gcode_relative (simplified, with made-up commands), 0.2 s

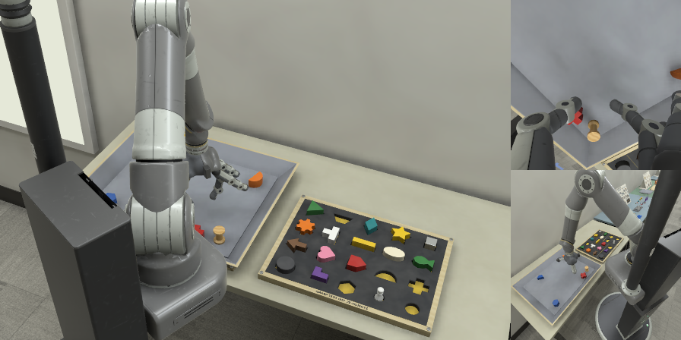R 380 309 889, 4 -1 -100, 98 -21 4, 49, tips 0 -37 176, 30 124 157, 0 35 178, -30 121 160. Base. Camera -369 -734 2042, 52 57 -64, 75 -66 2

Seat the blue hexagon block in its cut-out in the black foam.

G91 G1 X-35.5 Y43.4 Z0.0 A0.3 B0.3 C-1.5 S49.3
